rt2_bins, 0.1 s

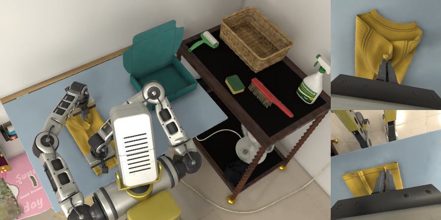R 272 47 24, 1 0 -100, -2 100 0, 5. L 532 9 34, 0 0 -100, 2 -100 0, 3. Base. Camera -394 256 1460, 45 -35 -82, -53 -85 7

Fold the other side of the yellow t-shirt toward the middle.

0 128 125 128 128 128 128 241 127 127 128 128 128 128 255 128 128 128
